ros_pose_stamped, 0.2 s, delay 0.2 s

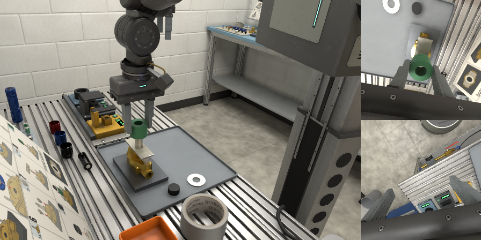R 412 -330 1129, 0 0 -100, 0 100 0, 110. L 572 94 1002, 0 0 -100, 96 29 0, 42. Base. Camera 656 652 1325, -28 -83 -48, -96 29 6
right_pose: {position: {x: 0.4121, y: -0.3301, z: 1.1292}, orientation: {x: 0.000, y: -1.000, z: 0.000, w: 0.000}}
right_gripper: {position: 0.1100}
left_pose: {position: {x: 0.5719, y: 0.0944, z: 1.0018}, orientation: {x: -0.594, y: -0.805, z: -0.001, w: 0.001}}
left_gripper: {position: 0.0415}
base: {forward: 0.0000, left: 0.0000, turn_left: 0.000}

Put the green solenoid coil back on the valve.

right_pose: {position: {x: 0.4121, y: -0.3299, z: 1.1292}, orientation: {x: 0.000, y: -1.000, z: 0.000, w: 0.000}}
left_pose: {position: {x: 0.5719, y: 0.0949, z: 0.9919}, orientation: {x: -0.594, y: -0.804, z: -0.001, w: 0.001}}
left_gripper: {position: 0.0370}
base: {forward: 0.0002, left: 0.0000, turn_left: 0.000}
